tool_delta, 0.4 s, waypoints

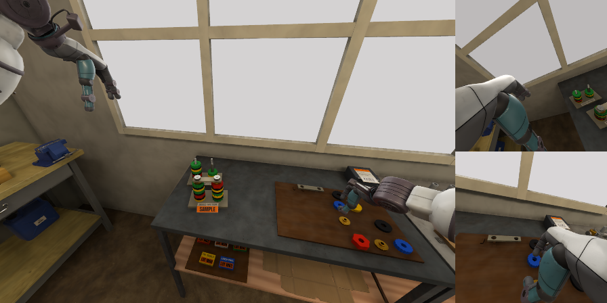R 500 573 501, -24 96 18, 59 0 81, 34, tips 23 21 139, 23 96 140, 9 55 92. L -399 130 540, 0 100 0, 7 0 -100, 119, tips 22 14 152, 30 -130 154, 6 -130 154. Base. Camera 661, 0 52 86, 100 0 0

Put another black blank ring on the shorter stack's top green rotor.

R335536486496500512501t500499500i500500500m500500500 L500500500500500500500 B500500500
